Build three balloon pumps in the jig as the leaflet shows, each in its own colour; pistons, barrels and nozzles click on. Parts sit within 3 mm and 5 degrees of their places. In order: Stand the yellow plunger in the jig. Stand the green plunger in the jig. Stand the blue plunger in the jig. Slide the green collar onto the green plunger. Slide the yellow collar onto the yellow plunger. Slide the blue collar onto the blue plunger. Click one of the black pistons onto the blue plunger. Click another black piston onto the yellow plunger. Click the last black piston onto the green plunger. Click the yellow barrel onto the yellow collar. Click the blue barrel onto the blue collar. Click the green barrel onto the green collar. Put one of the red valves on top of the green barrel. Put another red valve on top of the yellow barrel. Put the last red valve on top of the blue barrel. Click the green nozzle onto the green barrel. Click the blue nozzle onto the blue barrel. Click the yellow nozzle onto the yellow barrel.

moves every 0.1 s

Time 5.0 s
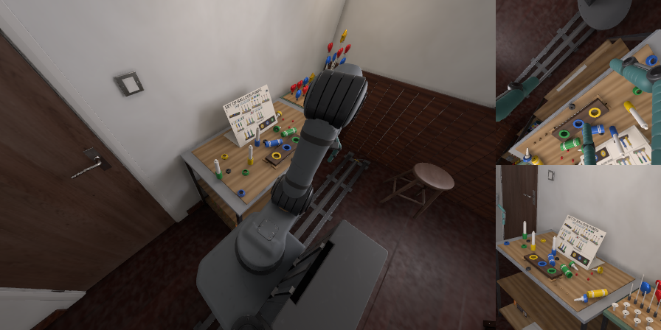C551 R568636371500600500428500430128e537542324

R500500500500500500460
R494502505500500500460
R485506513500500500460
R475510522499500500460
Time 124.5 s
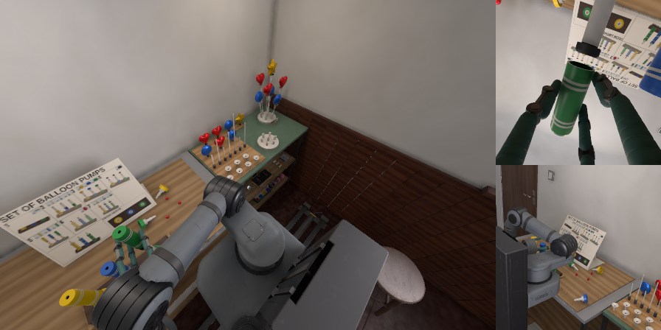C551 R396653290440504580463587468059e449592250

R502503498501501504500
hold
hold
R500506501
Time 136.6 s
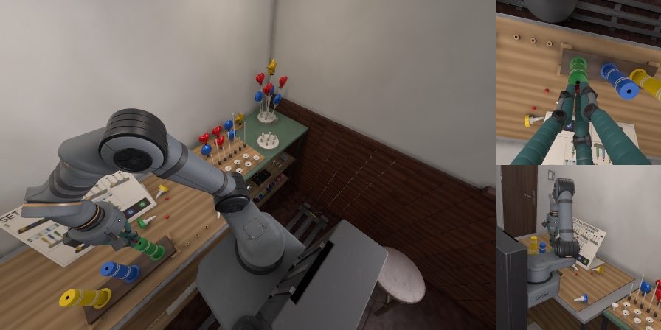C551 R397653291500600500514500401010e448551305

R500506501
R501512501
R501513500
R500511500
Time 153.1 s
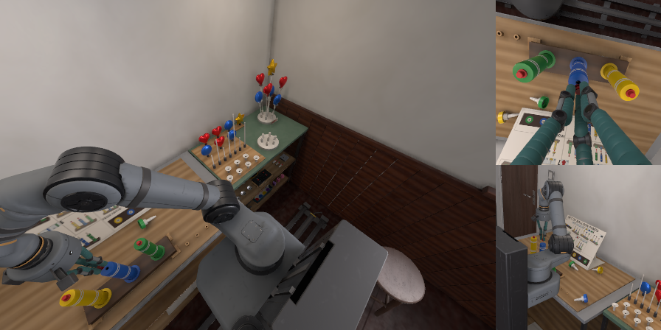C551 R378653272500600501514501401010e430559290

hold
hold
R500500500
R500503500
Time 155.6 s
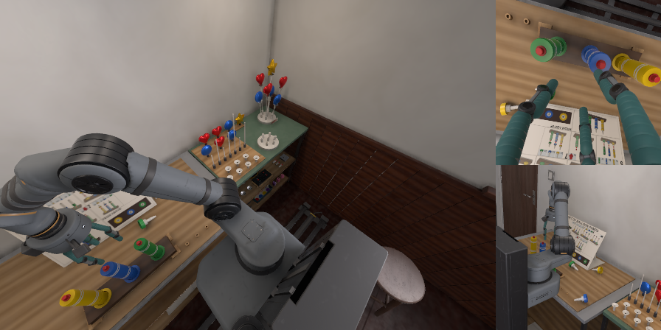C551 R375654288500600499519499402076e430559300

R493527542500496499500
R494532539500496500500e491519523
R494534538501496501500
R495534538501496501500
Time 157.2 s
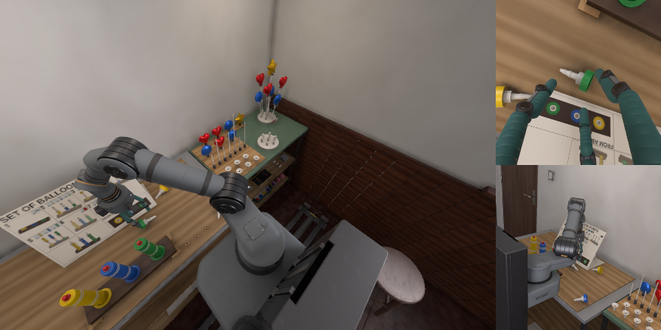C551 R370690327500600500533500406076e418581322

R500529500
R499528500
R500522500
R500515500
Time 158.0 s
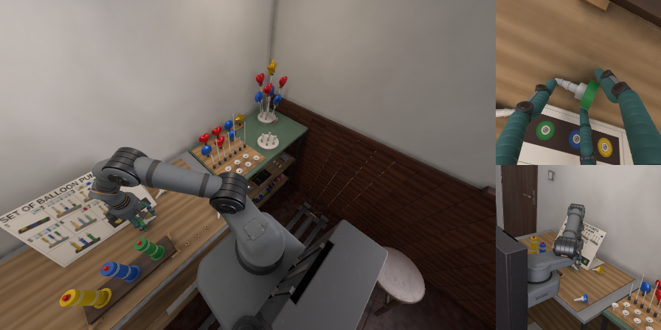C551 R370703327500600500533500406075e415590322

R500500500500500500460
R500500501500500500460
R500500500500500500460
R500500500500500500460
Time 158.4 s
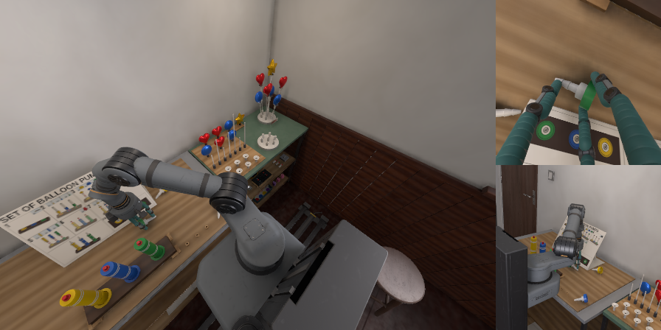C551 R370703327500600500533500406059e415590322

R500500500500500500490
R500500500500500500490
R500500500500500500490
hold
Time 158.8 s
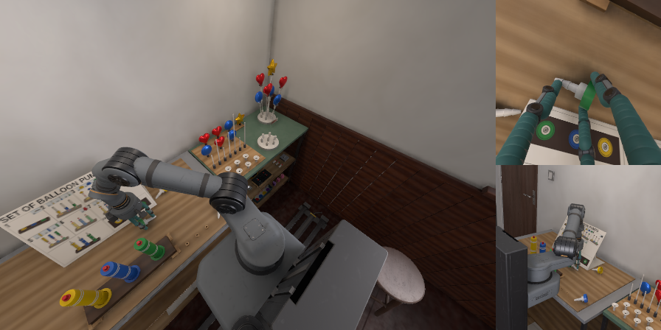C551 R370703327500600500533500406058e415590322

hold
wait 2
R500485500
R501469499502499499500
R508456495510496496500
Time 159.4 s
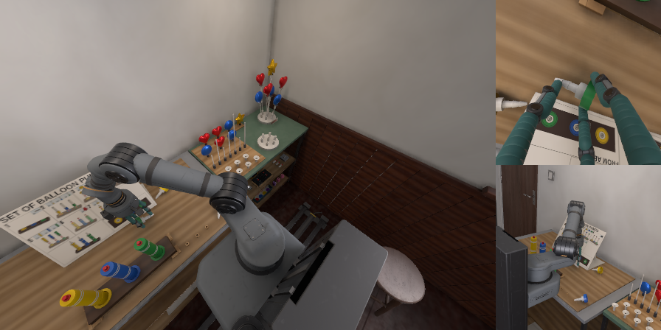C551 R371695327500600503534503406058e416585321

R513452490518492493500
R515454486525490491500
R516460486529489490500
R516463486531488490500
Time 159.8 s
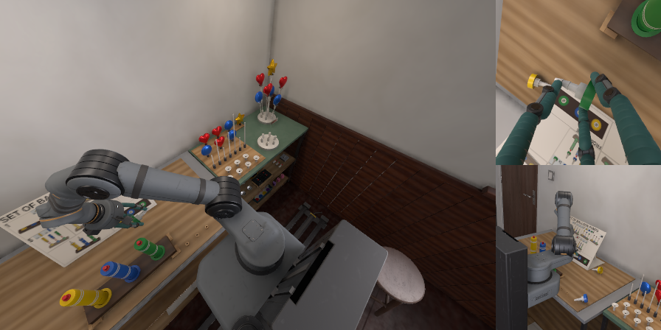C551 R377676322509592538550529419058e418573303

R517463486531488490500
R517462485531488491500
R517462484531488492500
R517464483531489492500
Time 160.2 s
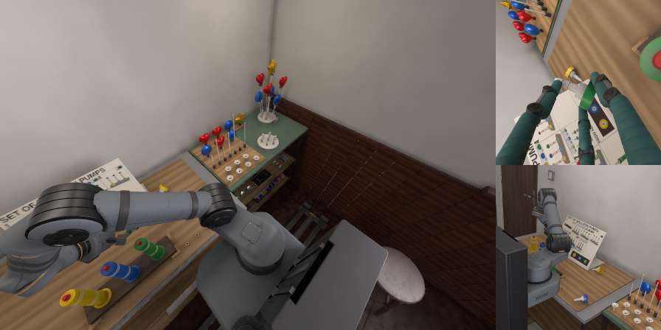C551 R384659315508565575568552448058e419571281

R516467482531489492500
R515473479531489492500
R515479476532489493500
R514485473532489495500
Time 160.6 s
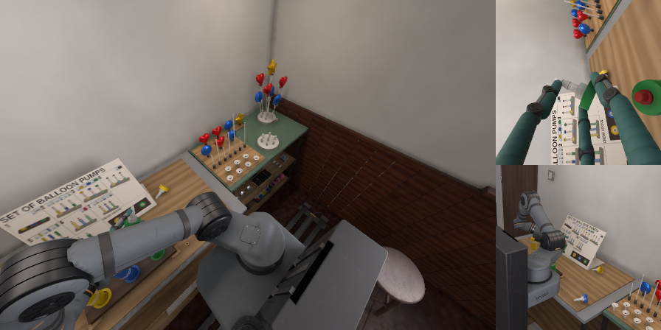C551 R391648306498525597580559486058e418579258

R514491471532489495500e502548446
R514498469531489495500e503557446
R513504470530489496500
R511510473526490497500
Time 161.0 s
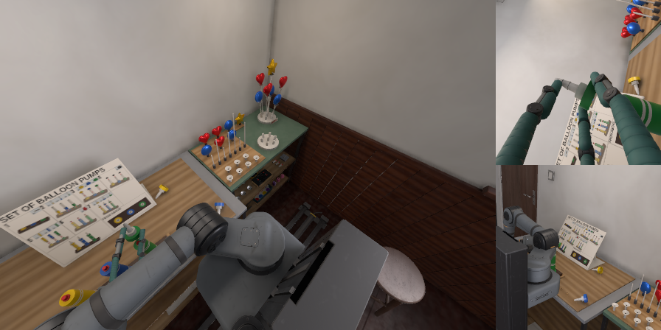C551 R397648293482480596582551526058e419601235

R508513478520492498500
R504509489511495499500
R501503497
hold
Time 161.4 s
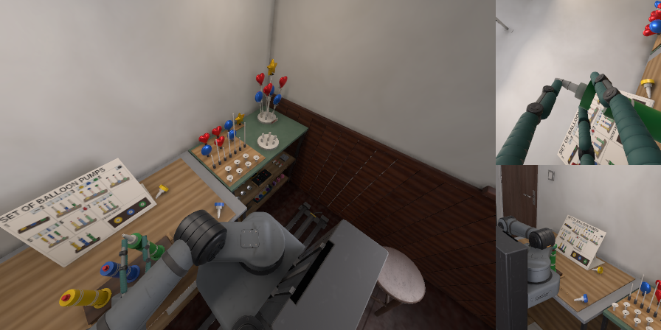C551 R398651289476467591581545538058e421616227

hold
R500508500
R501516500
R500517500
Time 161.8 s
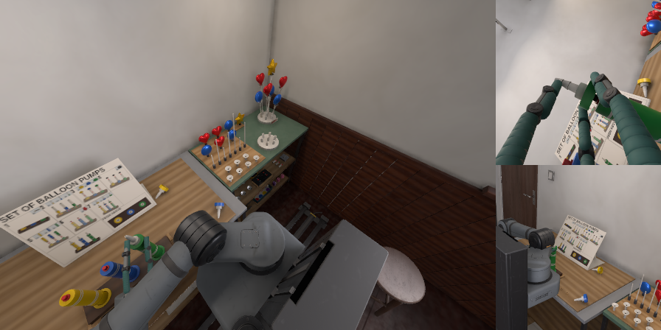C551 R398655289476467591581545538058e421620227

R500514499
R500512500
R500512500
R499514500
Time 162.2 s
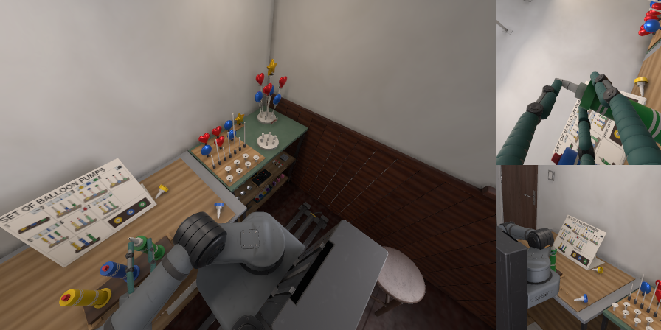C551 R398660289476466591580545538058e420625227

R497516500
R496513500
hold
R495506499
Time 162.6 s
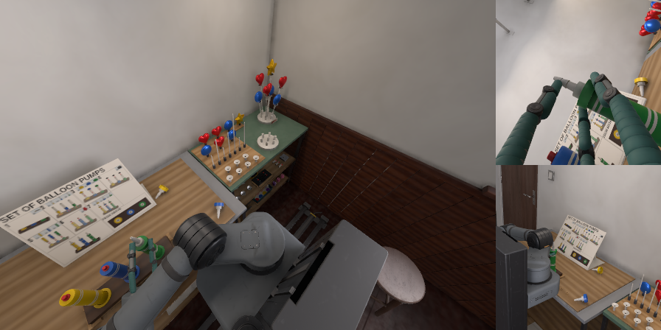C551 R398661289476464590580545539058e420629227

R496500499
R497495499
R499492499
R501493499
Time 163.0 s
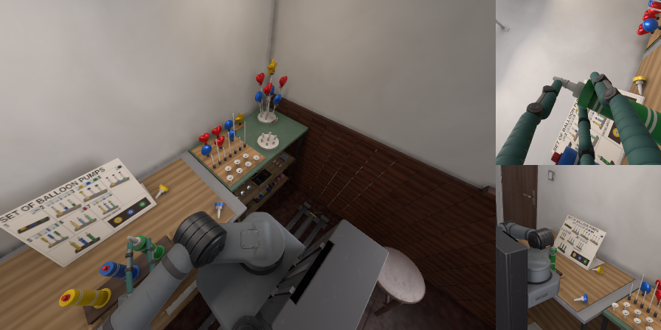C551 R398658289476467591581545538058e421624226

hold
hold
hold
hold
R500504500
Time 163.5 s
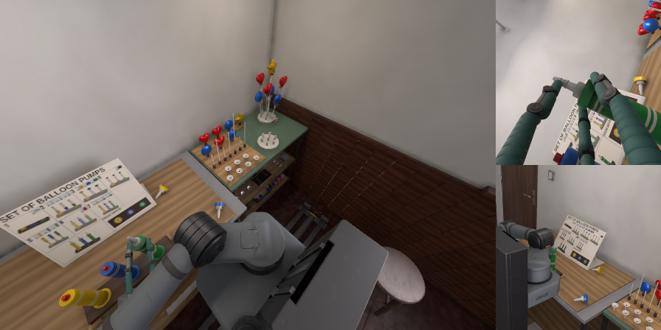C551 R399658289476467591581545538058e421623226

R499507500500500500518
R499505500
hold
hold
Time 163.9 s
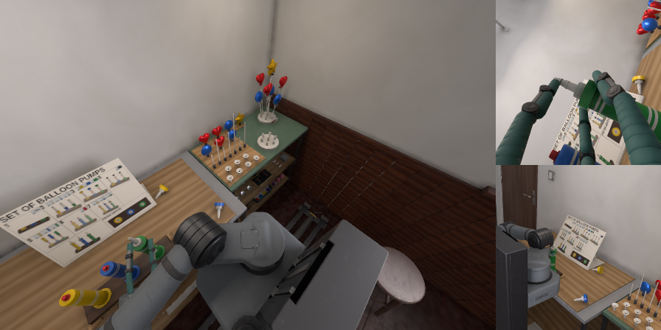C551 R398660289476467591581545538070e421625226

hold
hold
R501499498
R503495490
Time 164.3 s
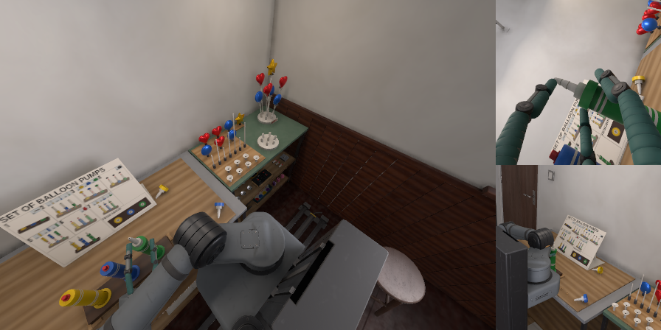C551 R399660288476467591581545538076e421625226

R506490481499500500500
R507484482495502502500
R505480491489505504500
R500480510483509507500
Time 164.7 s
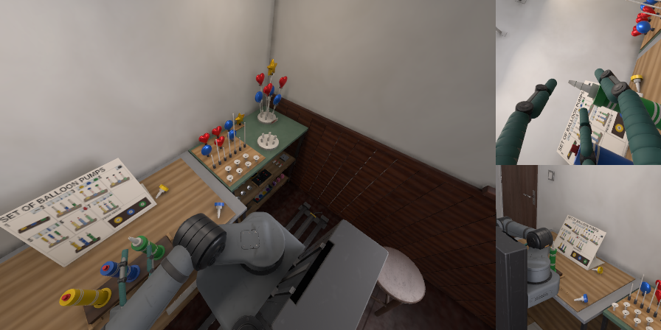C551 R401653282479475595581550531076e424614223

R497483527478513509500e490444542
R497489537476514510500e491445554
R500494541475514510500
R505500540475515510500
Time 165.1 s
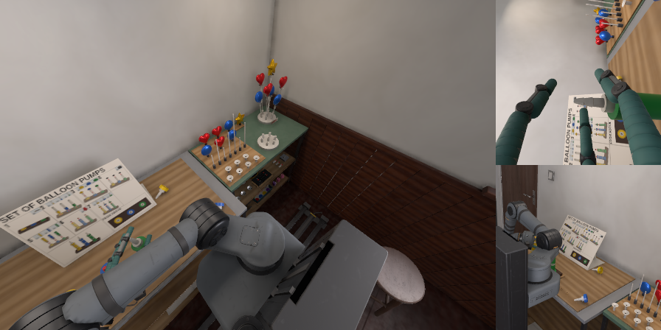C551 R400648296500509600575566494076e421590243

R509505538475515510500
R515510537474514510500
R521515536474514510500
R529519533474513510500
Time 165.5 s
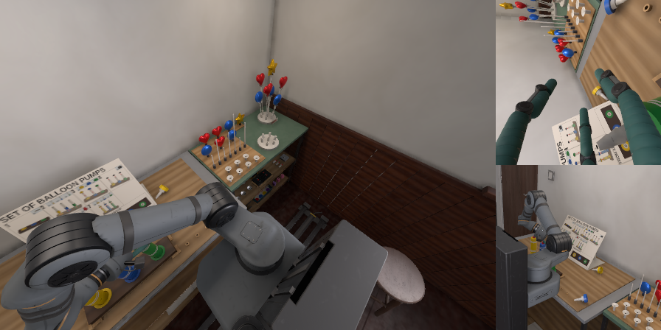C551 R406653312517547586558566452076e426573271

R536523531474513510500
R541526528473513510500
R544529527473513510500
R545530526474512510500
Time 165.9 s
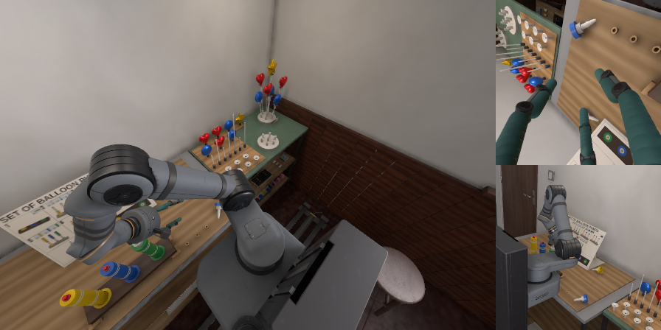C551 R424664325521579558536548420076e443560297

R545530525475512510500
R544530525476512511500
R543530525477512511500
R543529524478511512500
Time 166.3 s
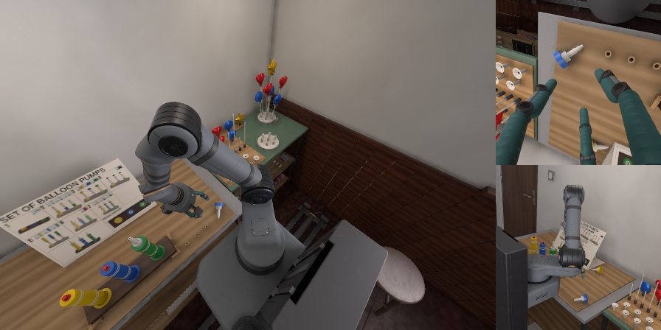C551 R444677335514596523514521403076e463555320

R540528521481510511500e535504546
R532521516486508509500e528508537
R522515511492506507500e519507525
R510507506496504504500
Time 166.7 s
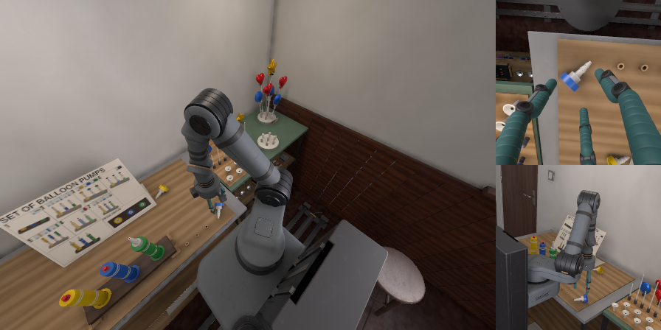C551 R458687343501600501500501400076e475557335

R503502502
hold
hold
R500512499
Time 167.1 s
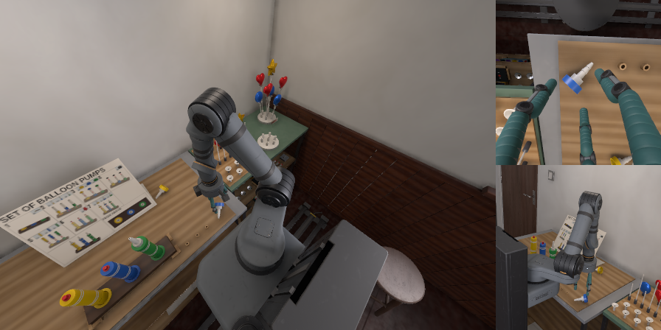C551 R459687343500600500499500400076e476557337

R500524499500499500500
R500529499
R499527500
R500521500
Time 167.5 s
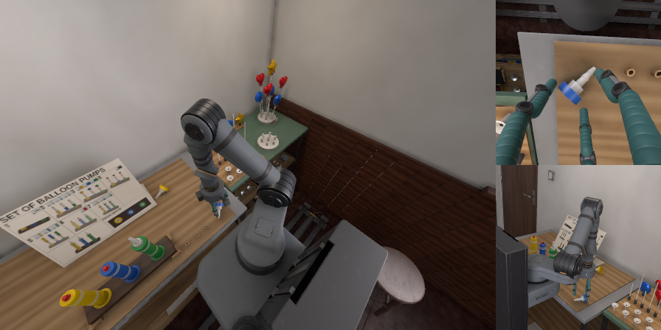C551 R459699343500600500500500400076e468566339

R500515500
hold
R500502500
hold
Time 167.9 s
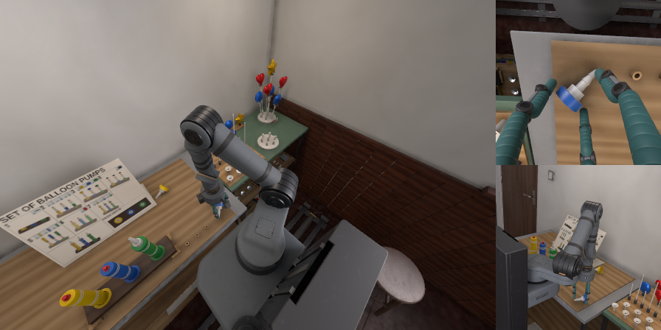C551 R459703343500600500500500400076e467570340

hold
R500500500500500500460
R500500500500500500460
R500500500500500500460
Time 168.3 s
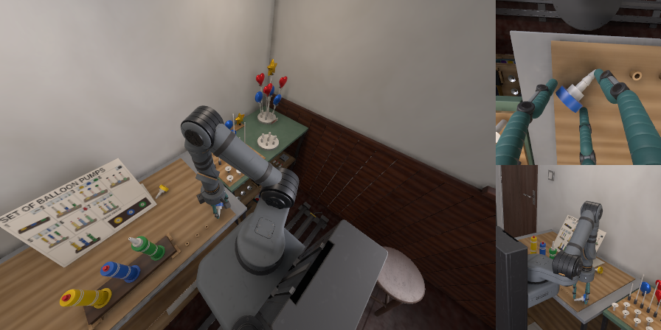C551 R459703343500600500500500400070e467570340

R500500500500500500460
R500500500500500500460
R500500500500500500460
R500500500500500500460
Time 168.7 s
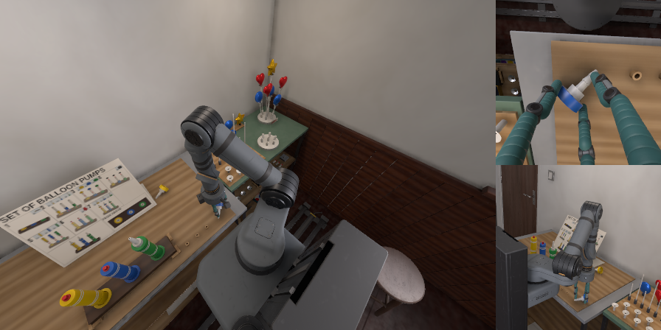C551 R459703343500600500500500400058e467570340

R500500500500500500460
hold
hold
hold
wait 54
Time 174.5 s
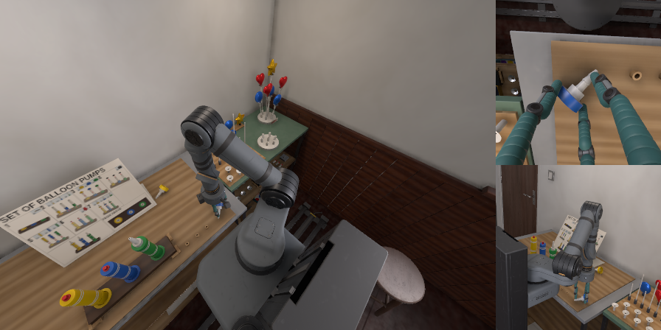C551 R459703343500600500500500400058e467570340

R500488500
R499476498500499499500
R495470494500495493500e507477486
R491469489501490487500e495483481
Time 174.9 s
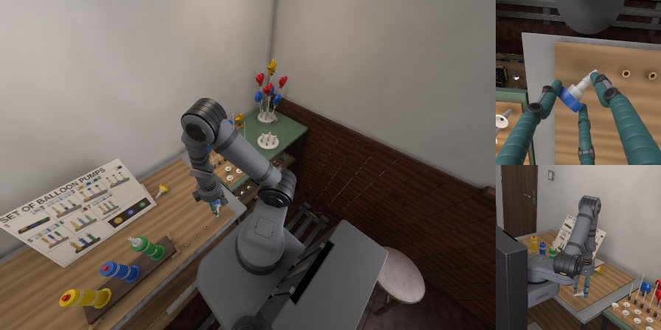C551 R457693341506600500505500400058e470563337

R487472484504486481500
R484477479508482477500
R483480476510480476500
R484482474511479477500
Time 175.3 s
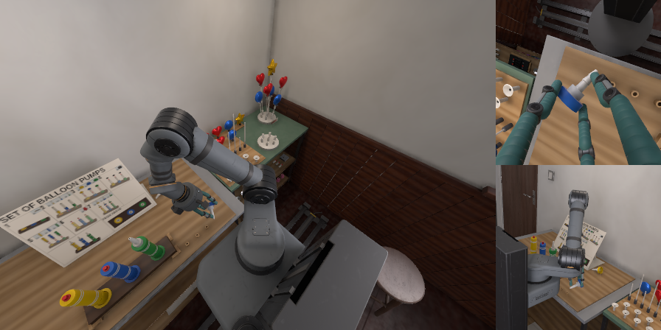C551 R451683332535592516532504405058e456561323

R485483473512479478500
R485483474513479479500
R485483474513479479500
R485483474513479478500
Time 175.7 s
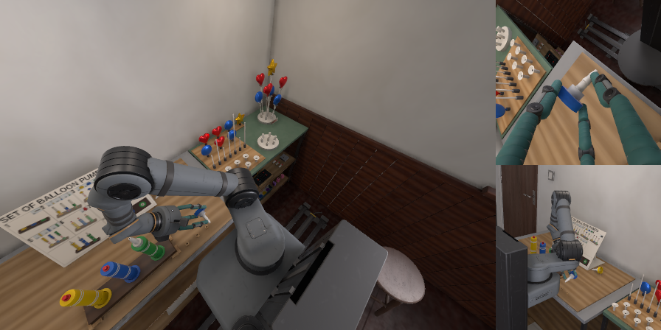C551 R445675321552572545561505421058e436569301

R484482474513479478500
R484482474513479478500
R484483475513480478500
R483484475514480478500
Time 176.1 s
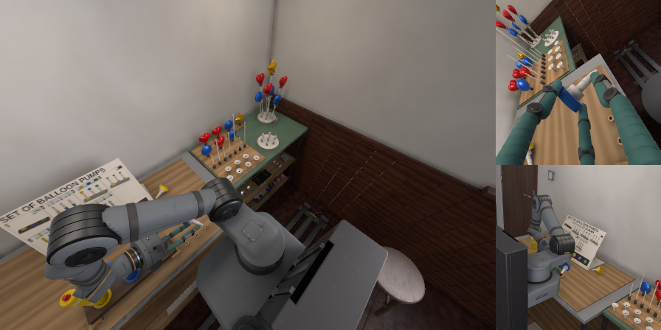C551 R438668311554543572582494443058e422581275

R481484475514480478500
R481483474513480478500
R481484474513480478500
R480485474514480478500
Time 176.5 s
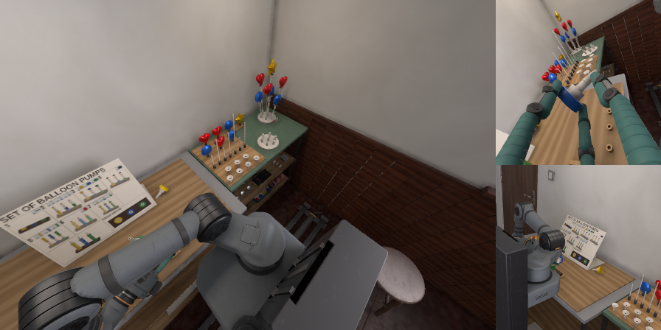C551 R429660300539512591590474465058e417594249

R479485473514480477500
R479485472514481477500
R479486473514481478500
R477487474514481478500
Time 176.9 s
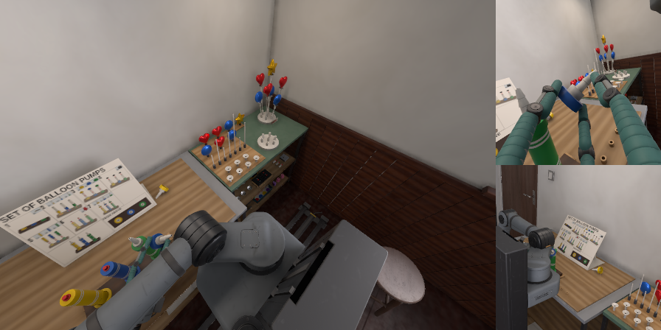C551 R419654288510483598584448483058e420607228

R475487475514481478500
R473488476514482478500
R470489478515482478500
R467491481515482478500
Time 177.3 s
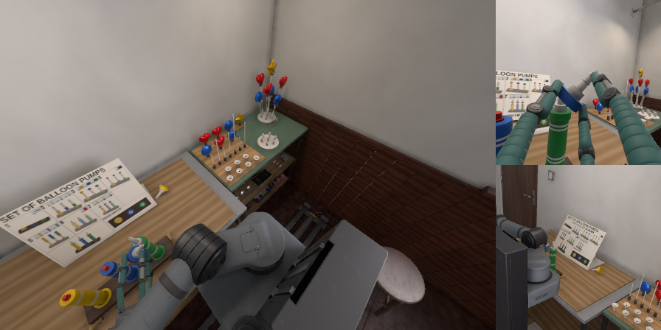C551 R407649278475465590566425489058e426615214

R464494485515483478500
R462496488516483478500
R459500489516483478500
R459504490514484477500e500503507
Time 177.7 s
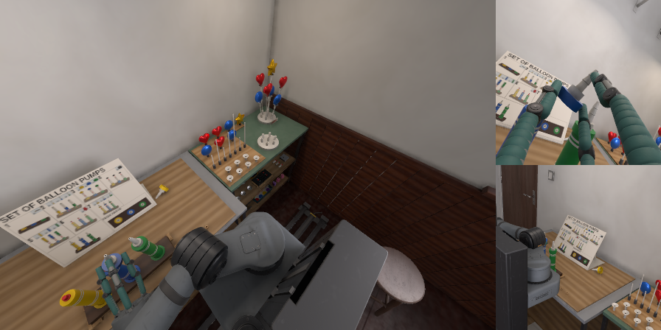C551 R390648272442461571541410483058e428619212

R464507492512486480500e499500511
R472508494510488484500e498500510
R485506497506493491500
R495502499
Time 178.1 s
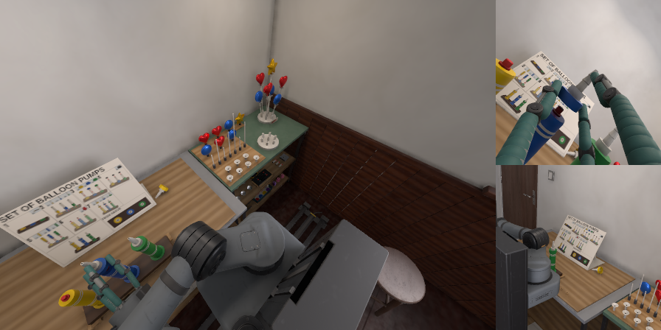C551 R380650270425466557525406477058e427618215

hold
hold
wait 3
R500501501
R501508501
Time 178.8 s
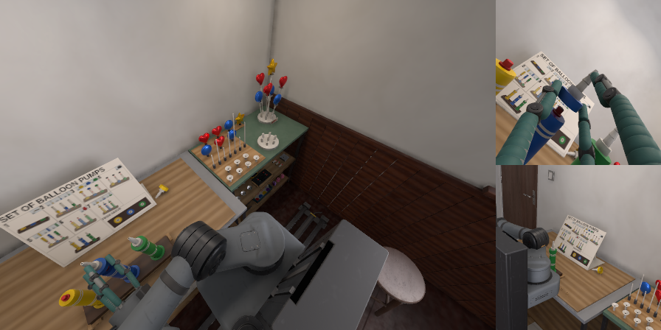C551 R380650270426466557525406477058e427618215

R502516501499500500500
R501517500
R500514500499500499500
R500513500
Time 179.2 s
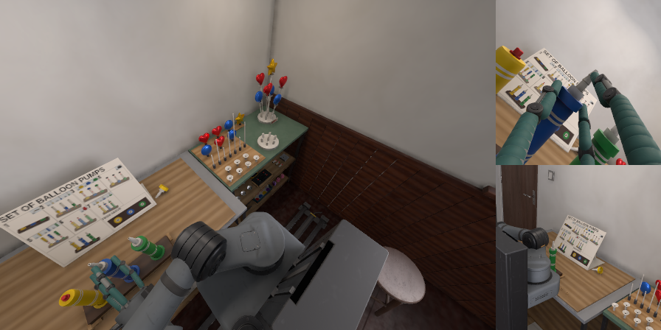C551 R381657270426466558525406478058e428624215

R500513500
R499514499
R497517499
R497514499
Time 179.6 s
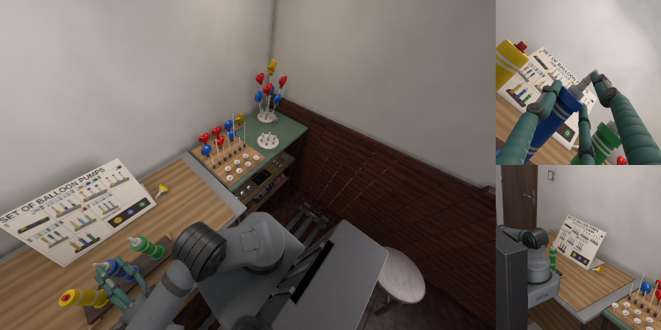C551 R381660271427463558529407477058e427629216

R495512499
R494508498
R494503498
R496498498
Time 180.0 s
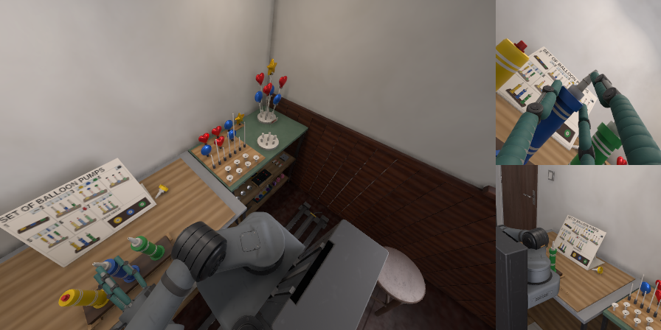C551 R381660271426465558527406477058e427628216

R498494498
hold
hold
R500499500
